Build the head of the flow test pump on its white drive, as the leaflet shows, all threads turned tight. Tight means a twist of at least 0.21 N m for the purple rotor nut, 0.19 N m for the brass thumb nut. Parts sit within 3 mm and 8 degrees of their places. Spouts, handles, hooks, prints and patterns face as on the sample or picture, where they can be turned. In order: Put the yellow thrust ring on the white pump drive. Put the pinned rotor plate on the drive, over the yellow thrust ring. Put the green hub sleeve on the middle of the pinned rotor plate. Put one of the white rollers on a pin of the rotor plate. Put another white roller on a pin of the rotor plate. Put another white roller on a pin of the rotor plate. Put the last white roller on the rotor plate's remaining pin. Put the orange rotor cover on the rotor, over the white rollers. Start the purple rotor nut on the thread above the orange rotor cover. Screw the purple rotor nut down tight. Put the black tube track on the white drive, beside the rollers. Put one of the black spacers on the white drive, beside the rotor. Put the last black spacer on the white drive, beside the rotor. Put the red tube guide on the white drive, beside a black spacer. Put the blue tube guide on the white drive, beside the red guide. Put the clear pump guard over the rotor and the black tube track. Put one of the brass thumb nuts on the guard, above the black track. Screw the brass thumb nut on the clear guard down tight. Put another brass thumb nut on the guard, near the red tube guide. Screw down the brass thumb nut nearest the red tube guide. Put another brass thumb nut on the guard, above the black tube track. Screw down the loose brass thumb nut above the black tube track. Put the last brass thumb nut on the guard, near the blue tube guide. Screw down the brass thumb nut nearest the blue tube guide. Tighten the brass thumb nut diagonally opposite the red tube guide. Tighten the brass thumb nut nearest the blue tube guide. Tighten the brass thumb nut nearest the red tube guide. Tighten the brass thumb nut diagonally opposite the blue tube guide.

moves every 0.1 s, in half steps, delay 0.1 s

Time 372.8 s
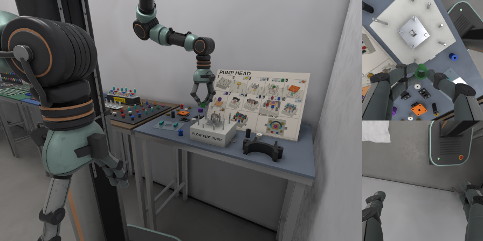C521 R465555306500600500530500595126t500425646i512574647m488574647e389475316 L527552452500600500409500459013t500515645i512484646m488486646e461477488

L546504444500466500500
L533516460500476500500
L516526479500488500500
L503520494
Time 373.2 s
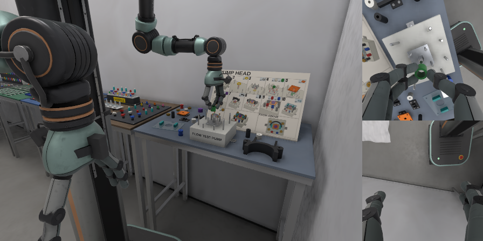C521 R465555305500600500530500595126t500425646i512574647m488574647e389475316 L535555442499600500419499441013t500515645i512484646m488486646e463487473

hold
hold
hold
hold
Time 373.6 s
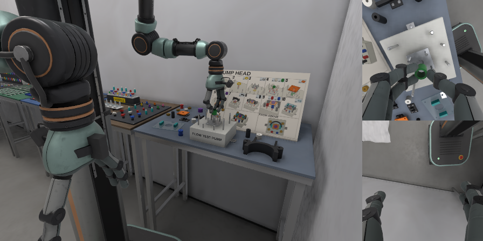C521 R465555306500600500530500595126t500425646i512574647m488574647e389475316 L535557441500600500420500441013t500515645i512484646m488486646e463488472

hold
L503500501
hold
L503502501
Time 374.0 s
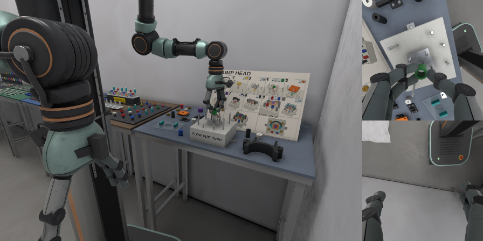C521 R465555306500600500530500595126t500425646i512574647m488574647e389475316 L536557441500600500420500441013t500515645i512484646m488486646e464488472

hold
L500504500
L497508499
L498510501
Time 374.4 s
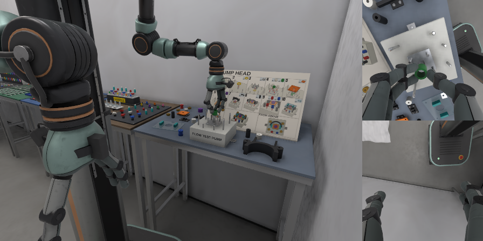C521 R465555306500600500530500595126t500425646i512574647m488574647e389475316 L536558441500600500420500441013t500515645i512484646m488486646e464488472

L498510501
L500510500
L500508500
L500504500
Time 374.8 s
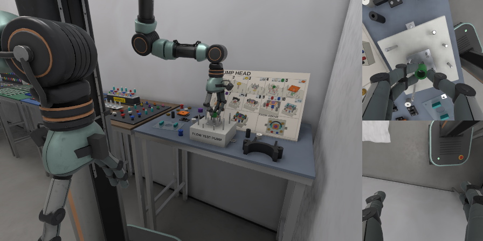C521 R465555306500600500530500595126t500425646i512574647m488574647e389475316 L536560441500600500420500441013t500515645i512484646m488486646e463489471

hold
hold
L499508498
L499516498t500495498i500504499m500504499
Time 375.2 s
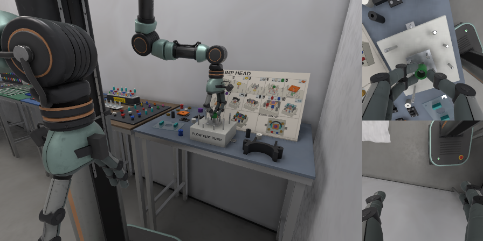C521 R465555306500600500530500595126t500425646i512574647m488574647e389475316 L536561441500600500420500441013t500515645i512484646m488486646e463489470

L500512500t500498500i500502500m500501500
L500504500t500501500i500499500m500499500
Lt500502500i500498500m500498500
Lt500503500i500497500m500497500
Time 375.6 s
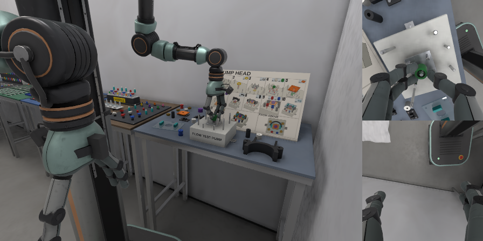C521 R465555306500600500530500595126t500425646i512574647m488574647e389475316 L536563441500600500420500441015t500516645i512483646m488484647e463489469

Li500497500
L500500500
Li500497500
L501496502500498500500
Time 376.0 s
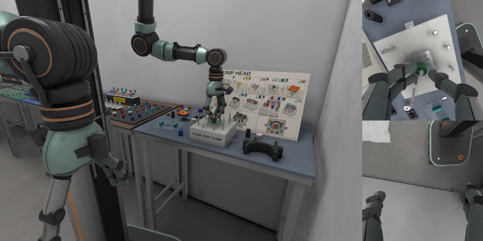C521 R465555306500600500530500595126t500425646i512574647m488574647e389475316 L536563441500600500420500441019t500518645i512482646m488482647e463489469

L507480500500496500500i500497500
L517464497500490500500t500505500i500494500m500496500
L534452494500478500500i500497500m500495500
L549450493500470500500t500504500i500498501
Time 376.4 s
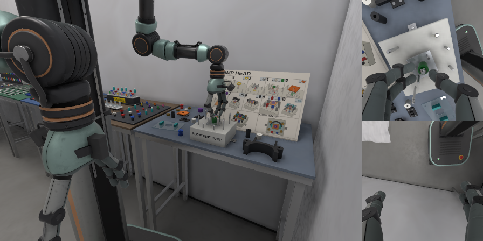C521 R465555306500600500530500595126t500425646i512574647m488574647e389475316 L538558441500600500423500436025t500521645i512477646m488480647e467489471

L556466493500466500500t500502500
L558484492500466500500
L555502491500466500500t500501500m500499500
L552516491500466500500
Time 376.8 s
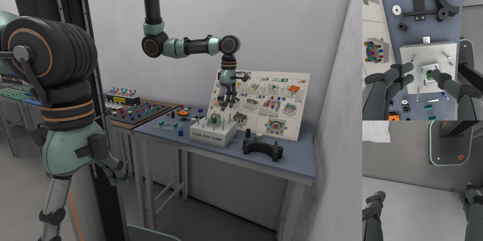C521 R465555306500600500530500595126t500425646i512574647m488574647e389475316 L551552439500600500442500419030t500524645i512476647m488477647e478491468

L555526491502464499500
L553532492502466499500
L555538491500466500500
L555540491500466500500
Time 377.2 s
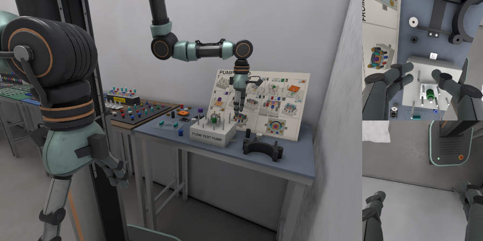C521 R465555306500600500530500595126t500425646i512574647m488574647e389475316 L563558438499600500465500406031t500524645i512476647m488476647e489493460

L553540492499466498500
L554540494501466497500
L553540492502466499500
L552536491500468500500
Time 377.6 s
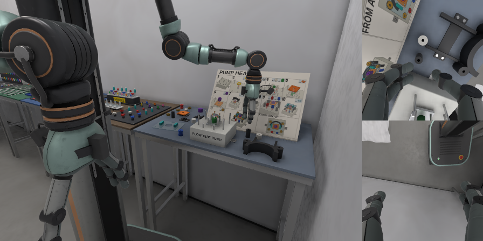C521 R465555306500600500530500595126t500425646i512574647m488574647e389475316 L575568436499600500491500400031t500524645i512476647m488476647e501491452

L547534494499470498500
L538528494499476498500
L520514498502486499500
hold
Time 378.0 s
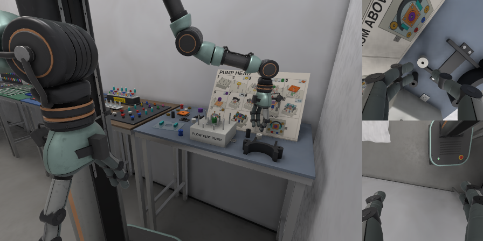C521 R465555306500600500530500595126t500425646i512574647m488574647e389475316 L585575435499600500511500401031t500524645i512476647m488476647e512488447

hold
L497498502499500498500
hold
hold
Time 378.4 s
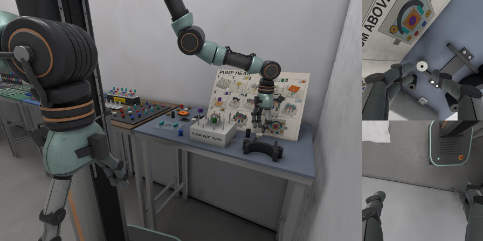C521 R465555306500600500530500595126t500425646i512574647m488574647e389475316 L585575435500600500512500401031t500524645i512476647m488476647e511488447

hold
hold
hold
L497496502
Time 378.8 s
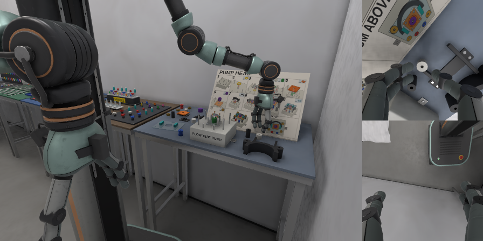C521 R465555306500600500530500595126t500425646i512574647m488574647e389475316 L585575435500600500512500401031t500524645i512476647m488476647e511488447

hold
hold
hold
L497510499
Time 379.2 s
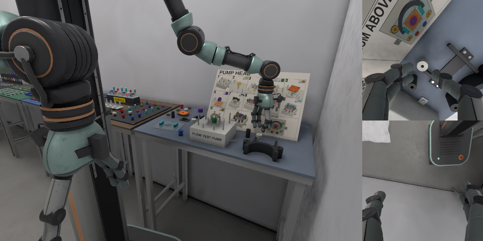C521 R465555306500600500530500595126t500425646i512574647m488574647e389475316 L585575435500600500512500401031t500524645i512476647m488476647e511488447

L497520499
L499526498
L500528500500502500500
L499528498
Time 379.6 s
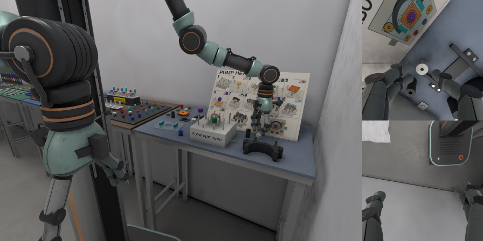C521 R465555306500600500530500595126t500425646i512574647m488574647e389475316 L585580435499600500511500401031t500524645i512476647m488476647e514487445

L499522498t500496500i500505500m500504500
L498512501t500489500i500512500m500512500
Lt500497499i500503499m500503499
Lt500498500i500503500m500502500
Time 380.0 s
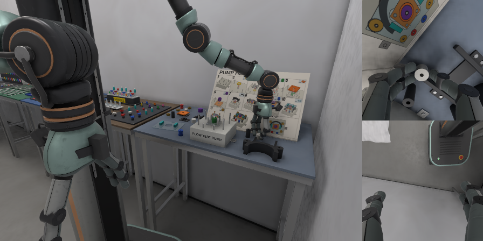C521 R465555306500600500530500595126t500425646i512574647m488574647e389475316 L585584435500600500511500401017t500518645i512483647m488483647e516486444

Lt500499500i500502500m500501500
Lt500494499i500505499m500505499
Lt500490497i500508498m500508498
Lt500493498i500506498m500506498
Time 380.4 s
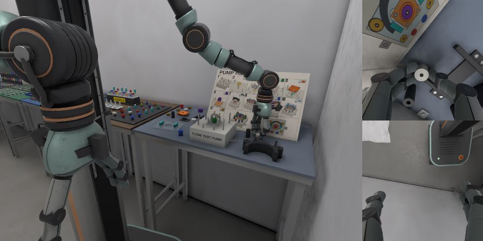C521 R465555306500600500530500595126t500425646i512574647m488574647e389475316 L585584435500600500511500401014t500516645i512485647m488485646e516486444

Li500507498
L497496499t500494498
L497482502i500506498
L492464507500504500500
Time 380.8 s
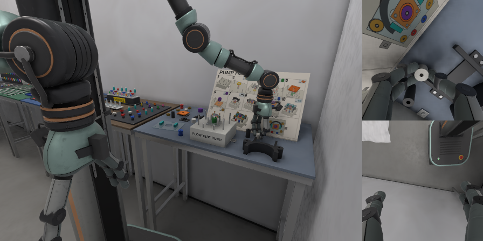C521 R465555306500600500530500595126t500425646i512574647m488574647e389475316 L585582435500600500511500401014t500516645i512485647m488485646e515487444

L477446520500514500500
L460434535500526500500t500492497i500507497m500506498
L451426542500532500500t500491497m500507498
L447422544500534500500t500490496i500508497
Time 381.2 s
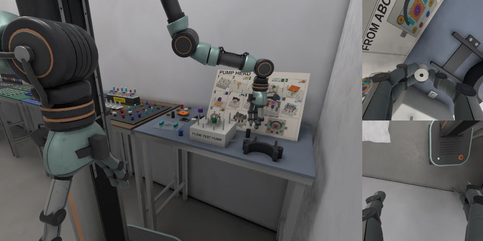C521 R465555306500600500530500595126t500425646i512574647m488574647e389475316 L578569441500600500495500400013t500516645i512486646m488485646e502491455

L447422544500536500500
L448428542498536501500
L446442534499534503500
L443454526501534502500
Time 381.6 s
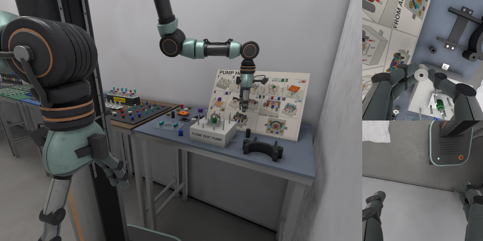C521 R465555306500600500530500595126t500425646i512574647m488574647e389475316 L566554449500600500469500405013t500516645i512485646m488485646e490488472

L441468518501534502500
L441482511500534500500
L439494503500534500500
L436504498498534501500
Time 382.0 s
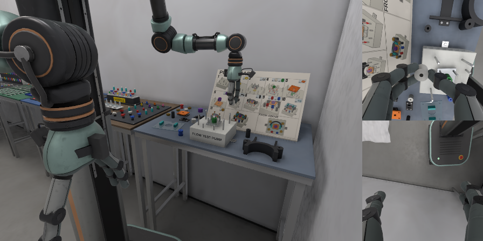C521 R465555306500600500530500595126t500425646i512574647m488574647e389475316 L553550451500600501445501416013t500516645i512485646m488485646e480484482

L436512493498532501500
L434518490501534502500
L436520489501534502500
L441522490500530500500
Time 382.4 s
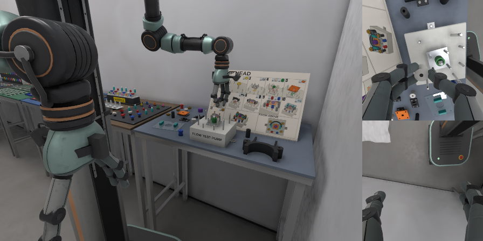C521 R465555306500600500530500595126t500425646i512574647m488574647e389475316 L540553449500600500426500433013t500516645i512485646m488485646e469483483

L458528492500520500500
L479530496500510500500
L495520499
hold
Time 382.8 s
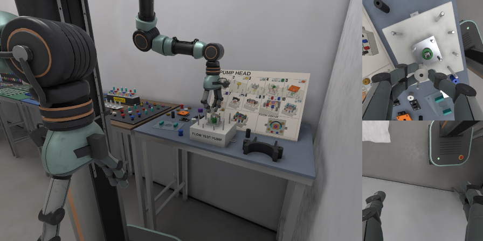C521 R465555306500600500530500595126t500425646i512574647m488574647e389475316 L534559448500600500420500440013t500516645i512485646m488485646e463484480

hold
hold
L500500500
hold
L499502498
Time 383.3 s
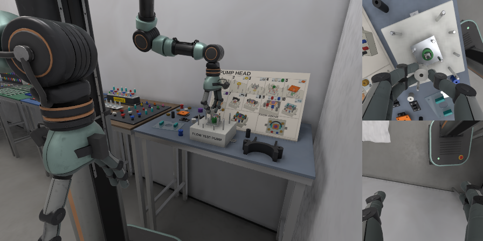C521 R465555306500600500530500595126t500425646i512574647m488574647e389475316 L534559448500600500420500440013t500516645i512485646m488485646e463484479

L499506498
L500506500
L500504500
hold
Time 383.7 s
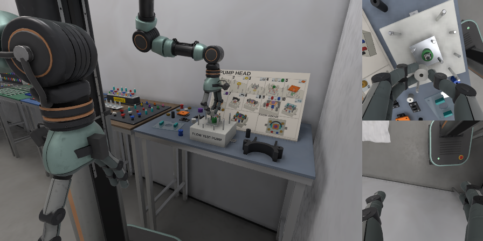C521 R465555306500600500530500595126t500425646i512574647m488574647e389475316 L534561448500600500420500440013t500516645i512485646m488485646e463485479

hold
hold
L500510500
L497520499
L497524499
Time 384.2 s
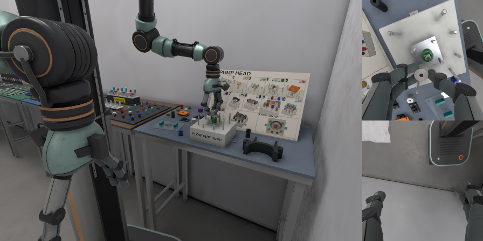C521 R465555306500600500530500595126t500425646i512574647m488574647e389475316 L534562448500600500420500440013t500516645i512485646m488485646e463485477

L500520500t500493497i500506498m500506498
L500514500t500498499i500502499m500502499
Lt500501500i500499500m500499500
Lt500502500i500498500m500498500
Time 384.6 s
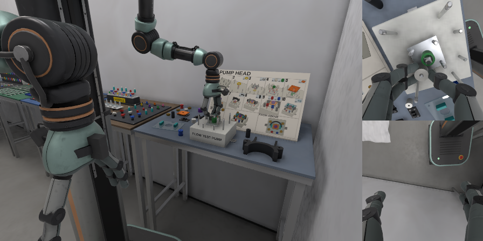C521 R465555306500600500530500595126t500425646i512574647m488574647e389475316 L534566448500600500420500440015t500517645i512485646m488485646e463486475

Lt500503500i500497500m500497500
Lt500503500i500497500m500496500
L500500500m500497500
L500498500i500497500m500498500
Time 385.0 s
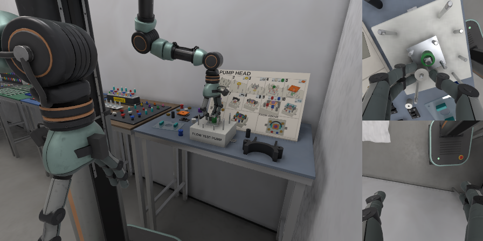C521 R465555306500600500530500595126t500425646i512574647m488574647e389475316 L534566448500600500420500440022t500520645i512481647m488481646e463486475

L499484503t500501500i500498500m500498500
L494472510t500504500i500496500m500496500
L484476537
L472488564
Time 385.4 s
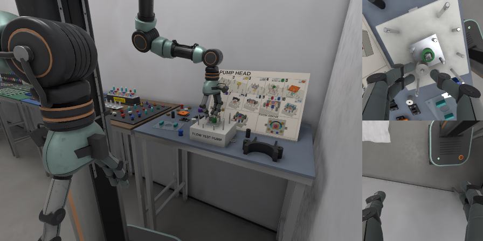C521 R465555306500600500530500595126t500425646i512574647m488574647e389475316 L532562451500600501420500440028t500523645i512478647m488478646e462482482

L466508577
L464526581
L464536581
L466538577
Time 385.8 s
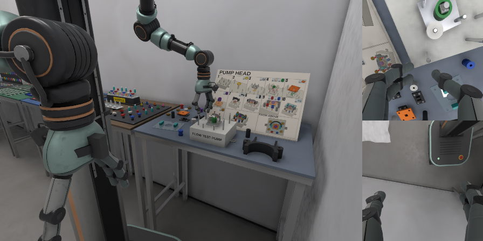C521 R465555306500600500530500595126t500425646i512574647m488574647e389475316 L524567469500600500420500440030t500524645i512477647m488477646e462469498

L467536575
L469532571
L474522559
L482512541
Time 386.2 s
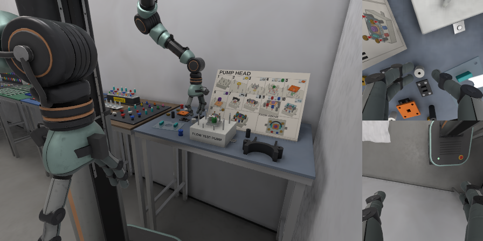C521 R465555306500600500530500595126t500425646i512574647m488574647e389475316 L518574484500600500420500440030t500524645i512477647m488477646e462463503

L489506520
hold
hold
L501498497
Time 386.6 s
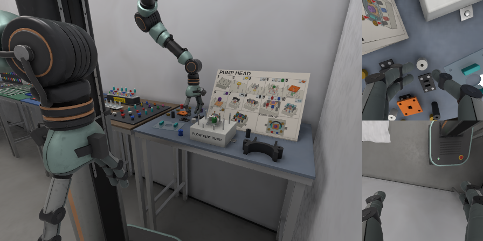C521 R465555306500600500530500595126t500425646i512574647m488574647e389475316 L516575486500600500420500440030t500524645i512477647m488477646e462461504

hold
hold
L501500497
hold
L502498499
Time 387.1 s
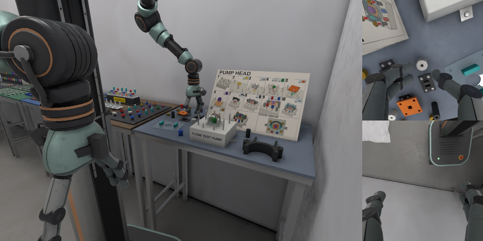C521 R465555306500600500530500595126t500425646i512574647m488574647e389475316 L516575486500600500420500440030t500524645i512477647m488477646e462462504

L502498499
hold
L500504500
L500514500
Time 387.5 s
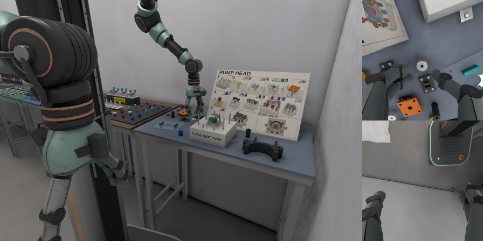C521 R465555306500600500530500595126t500425646i512574647m488574647e389475316 L517575486500600500420500440030t500524645i512477647m488477646e462462503

L501524497
L500530496
L501528497
L500522500
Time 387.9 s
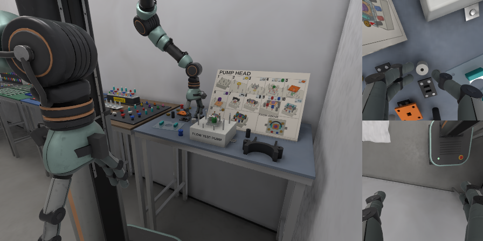C521 R465555306500600500530500595126t500425646i512574647m488574647e389475316 L517581486500600500420500440030t500524645i512477647m488477646e461468498

L500516500t500492500i500508500m500508500
L500508500t500498500i500501500m500501500
L501502497t500496499i500504499m500504499
L499500498t500496500i500505500m500505500
